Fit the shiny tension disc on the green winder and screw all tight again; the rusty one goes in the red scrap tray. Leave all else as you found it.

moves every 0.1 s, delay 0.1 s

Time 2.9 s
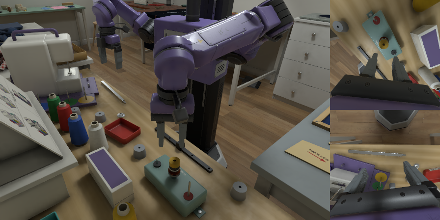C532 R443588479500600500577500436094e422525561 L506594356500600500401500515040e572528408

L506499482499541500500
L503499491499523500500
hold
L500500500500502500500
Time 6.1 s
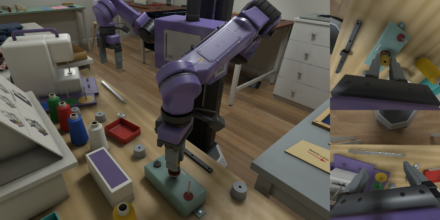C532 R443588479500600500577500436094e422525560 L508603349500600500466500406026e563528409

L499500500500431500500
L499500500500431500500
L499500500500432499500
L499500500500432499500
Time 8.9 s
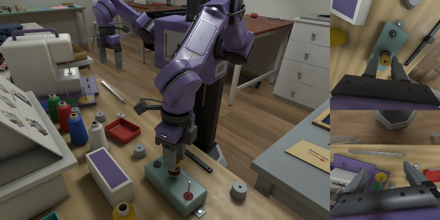C532 R443588479500600500577500436094e422525560 L508603349500600500563500577035e543523421

L500500500500569500500
L500500500500568500500
L500500500500568500500
L500500500500568500500
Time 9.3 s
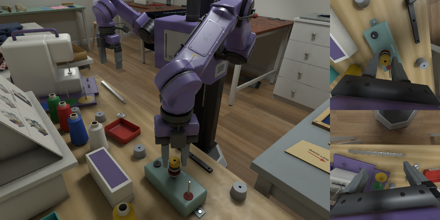C532 R443588479500600500577500436094e422525560 L508603349500600500600500498035e549523418

L500500500500569500500
L500500501500569500500
L500500500500568500500
L500500500500568500500
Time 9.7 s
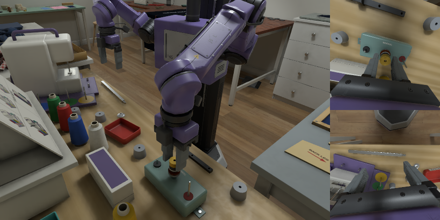C532 R443588479500600500577500436094e422525560 L508603349500600500561500420035e556524414

L501500500500568500500e518509488
L501500500500568500500
L500500500500568500500
L500500500500568500500
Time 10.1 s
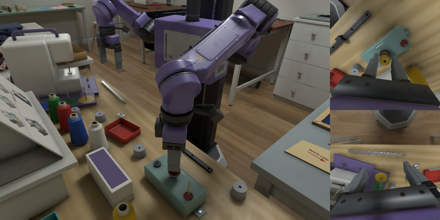C532 R443588479500600500577500436094e422525560 L508603349500600500476500403035e562527410

L500500500500569500500
L500500500500569500500
L500500500500568500500e514514491
L500500500500568500500
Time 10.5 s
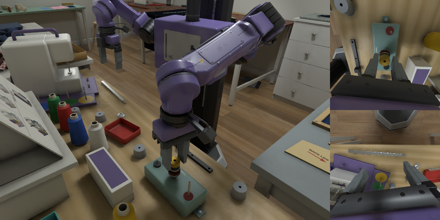C532 R443588479500600500577500436094e422525560 L508603349500600500409500459035e567531406

L500500500500568500500
L500500500500569500500
L500500500500555501480
L500501501500531500500
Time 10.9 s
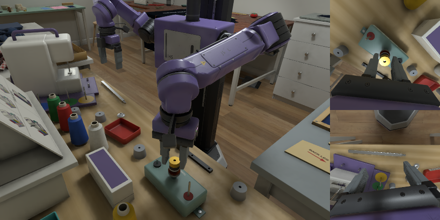C532 R443588479500600500577500436094e422525560 L508603349501600500411501545035e571536403

L500500500
hold
hold
hold
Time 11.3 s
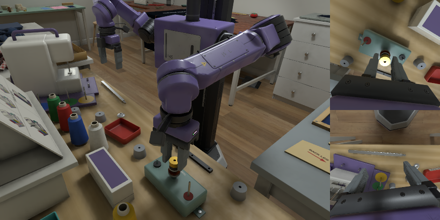C532 R443588479500600500577500436094e422525560 L508603349500600500419500559029e572538403

hold
hold
L500500501500487500500
L500500501500463500500
L500500501500443500500e495491505
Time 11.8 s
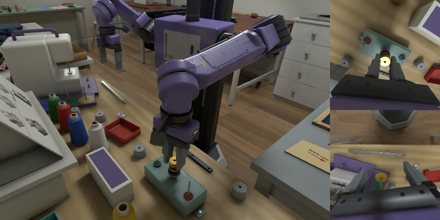C532 R443588479500600500577500436094e422525560 L508603349500600500417500555027e571537403

L500500501500433500500
L500500501500431500500
L499500501500431500500
L499500501500431500500
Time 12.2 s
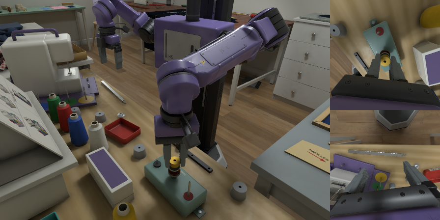C532 R443588479500600500577500436094e422525560 L508603349500600500402500479027e569533405

L499500501500431500500
L499500501499431500500
L499500500499431500500e488490509
L499500500500431500500
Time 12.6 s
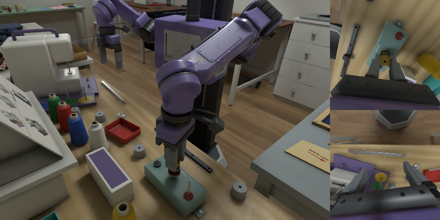C532 R443588479500600500577500436094e422525560 L508603349500600500456500410027e564528409

L499500500500431500500
L499500500500432500500
L499500500500432500500
L499500500500432500500
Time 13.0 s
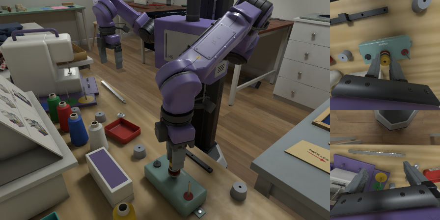C532 R443588479500600500577500436094e422525560 L508603349500600500543500410027e559525412

L499500499500431500500
L499500499500431500500
L499500499500431500500
L499500499500432500500
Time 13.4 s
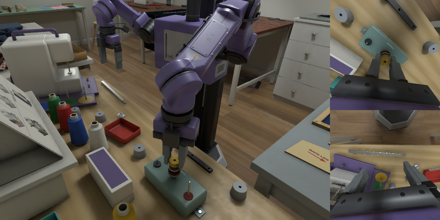C532 R443588479500600500577500436094e422525560 L508603350500600501597500477027e552523416

L499500499500432499500
L500500499500432499500
L500500499499431499500
L500500499499431499500
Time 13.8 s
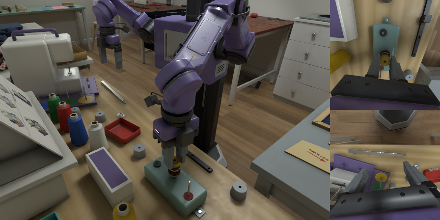C532 R443588479500600500577500436094e422525560 L508603350499600501579500562027e545523420

L500500499500431499500
L500500499500445500500
L500500500500469500500
hold
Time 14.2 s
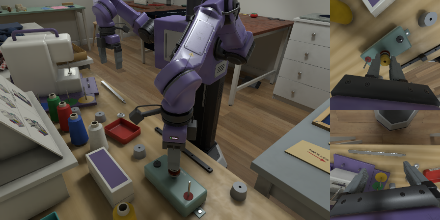C532 R443588479500600500577500436094e422525560 L508603349500600500505500600027e540523423

hold
hold
L500500500500500499510
L500500500500500499508
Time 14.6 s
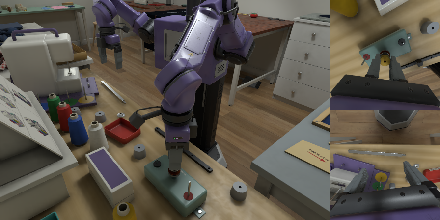C532 R443588479500600500577500436094e422525560 L508603349500600500495500600027e539523423

hold
hold
L501500500500514500500
L501500500500538500500
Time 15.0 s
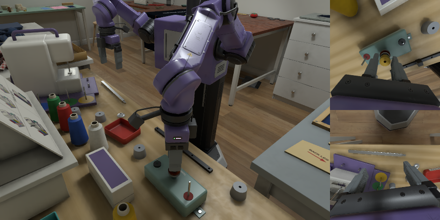C532 R443588479500600500577500436094e422525560 L508603349500600500496500600035e539524423

L500500500500557500500
L500500500500566500500
L500500500501568500500
L500499500501569500500
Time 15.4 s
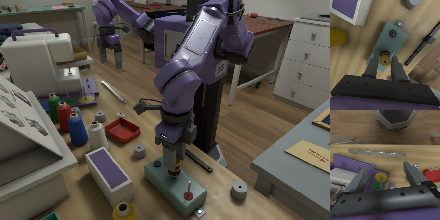C532 R443588479500600500577500436094e422525560 L508603349500600500564500577035e543523422

L500499500500569500500
L500500500500569500500
L500500500500568500500
L500500500500568500500
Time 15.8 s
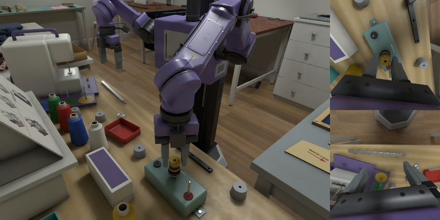C532 R443588479500600500577500436094e422525560 L508603349500600500600500498035e549522418

L501500500500568500500e521504488
L501500500500568500500
L500500500501568500500
L500500500500569500500
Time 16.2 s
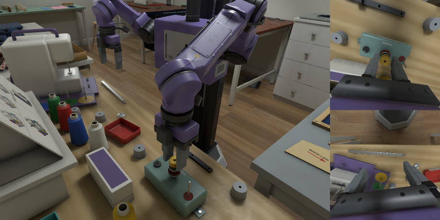C532 R443588479500600500577500436094e422525560 L508603349500600500561500421035e556524414

L500500500500569500500
L500500501500568500500
L500500500500568500500
L500500500500568500500
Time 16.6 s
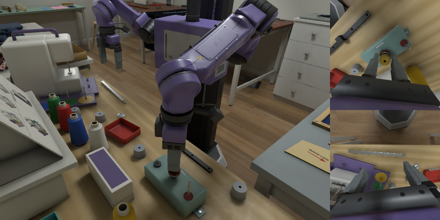C532 R443588479500600500577500436094e422525560 L508603349500600500476500403035e562527410

L500500500500568500500
L500500500500568500500
L500500500500569500500e514515490
L500500500500569500500
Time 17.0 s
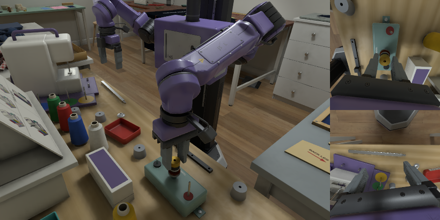C532 R443588479500600500577500436094e422525560 L508603349500600500409500458035e567531407

L500500500500568500500
L500500500500568500500
L500500500500555500480
L500500500500531500500
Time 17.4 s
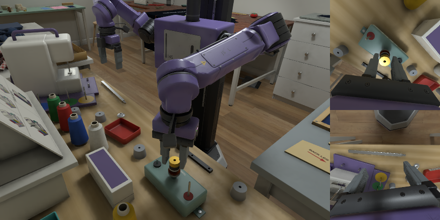C532 R443588479500600500577500436094e422525560 L508603349500600500410500544034e571536403

hold
hold
L500500500500487500500
L500500500500463501500
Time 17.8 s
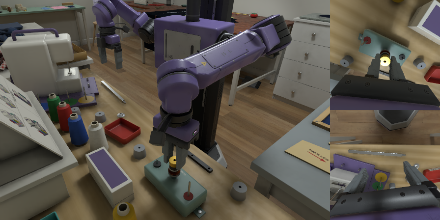C532 R443588479500600500577500436094e422525560 L508603349500600500419500558027e572538403

L500500500500442501500
L500500500500433500500e493489506
L500500501500432500500
L499500501500432500500
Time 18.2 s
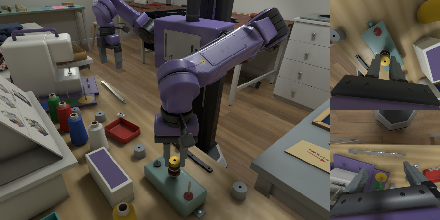C532 R443588479500600500577500436094e422525560 L508603349500600500401500490027e569534404

L499500501500431500500
L499500500500431500500
L499500500500432500500
L499500500500432500500
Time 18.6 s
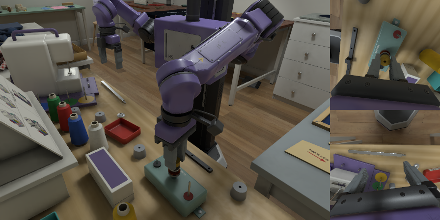C532 R443588479500600500577500436094e422525560 L508603349500600500446500416027e565529408

L499500500500431500500e487491509
L499500500500431500500
L499500500500432500500
L499500500500432500500
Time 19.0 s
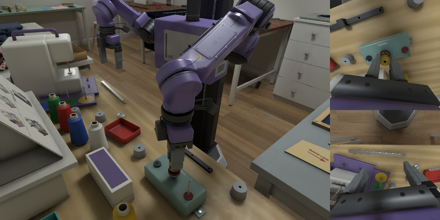C532 R443588479500600500577500436094e422525560 L508603349500600500532500405027e560526411

L499500500500432500500
L499500500500431500500
L499500499500431500500
L499500499500432500500
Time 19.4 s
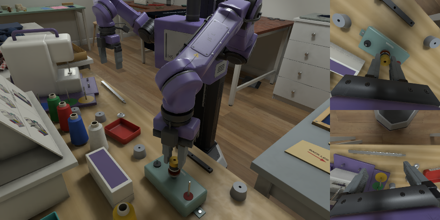C532 R443588479500600500577500436094e422525560 L508603350500600500594500466027e554523416

L499500499500432500500
L499500499500432500500
L500500499500431500500
L500500499500431500500
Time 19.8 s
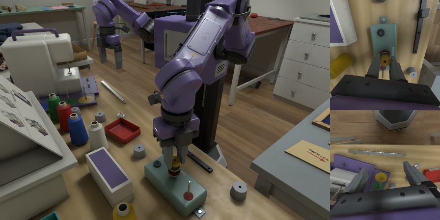C532 R443588479500600500577500436094e422525560 L508603349500600500585500552027e547522419

L500500499500432500500
L500500500500432499500
L500500500500445500500
L500500500500469500500
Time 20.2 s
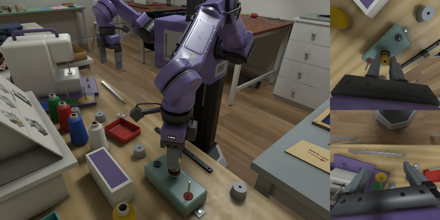C532 R443588479500600500577500436094e422525560 L508602349500600500513500599027e541523423

L500500500500489500500
hold
hold
L500500500500500500510
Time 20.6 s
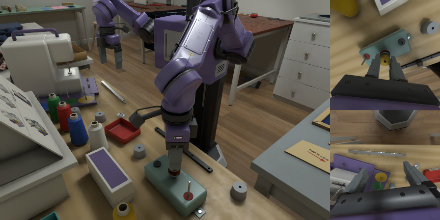C532 R443588479500600500577500436094e422525560 L508602349500600500495500600027e539523424

L500500500500500500508
hold
hold
L500500500500505500500
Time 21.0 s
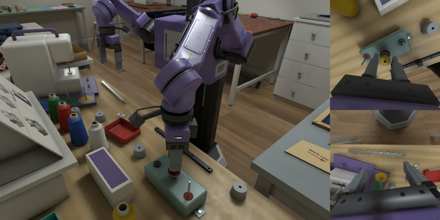C532 R443588479500600500577500436094e422525560 L508602349500600500495500600035e539523424

L500500500500525500500
L500500500500548500500
L501500500500563500500
L500499500500568500500
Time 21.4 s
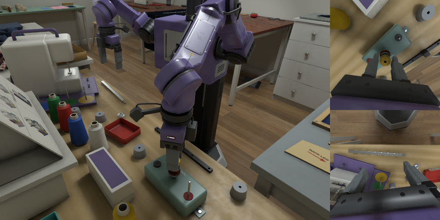C532 R443588479500600500577500436094e422525560 L508603349500600500535500594035e541523423

L500499500500569500500
L500499500500569500500
L500500500500568500500
L500500500500568500500
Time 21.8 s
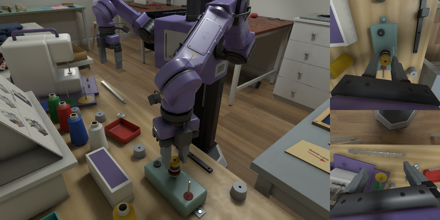C532 R443588479500600500577500436094e422525560 L508602349500600500595500531035e547522419

L500500500500568500500
L501500500500569500500
L500500500500569500500e520505488
L500500501500568500500
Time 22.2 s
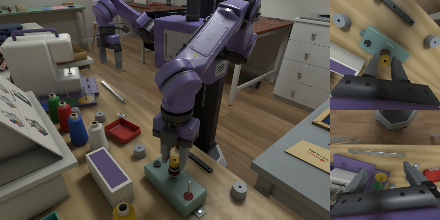C532 R443588479500600500577500436094e422525560 L508602349500600500584500445035e553523416

L500500500500568500500
L501501500500568500500
L500500500500568500500
L500500500500568500500
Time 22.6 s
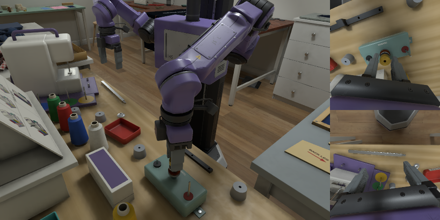C532 R443588479500600500577500436094e422525560 L508603349500600500509500400035e560525411

L500500500500569500500
L500500500500569500500
L500500500500568500500e515514490
L500500500500568500500
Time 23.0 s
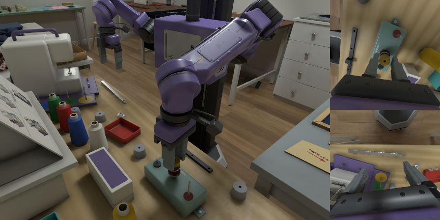C532 R443588479500600500577500436094e422525560 L508602349500600500428500431035e565529408

L500500500500568500500
L500500500500569500500
L500500501500568501500
L500500501500564500480
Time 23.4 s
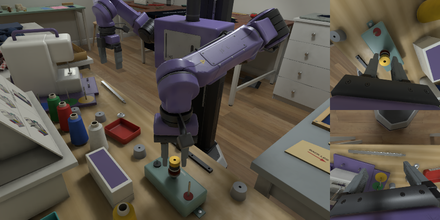C532 R443588479500600500577500436094e422525560 L508602349501600500401501513035e569534404

L500500500500543500500
L500500500500520500500
hold
L500500500500496500500
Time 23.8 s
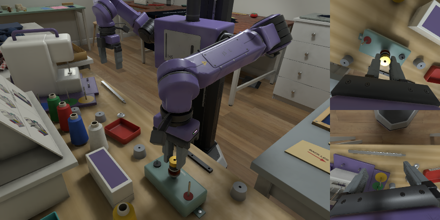C532 R443588479500600500577500436094e422525560 L508602349500600500419500559027e572537403

L500500500500475500500
L500500500500452500500e495493504
L500500500500436500500
L500500500500432500500
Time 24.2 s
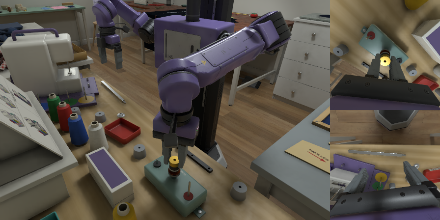C532 R443588479500600500577500436094e422525560 L508602349500600500403500523027e571536404

L499500500500432500500
L499500500500432500500
L499500500500431500500e489488508
L499500500500431500500
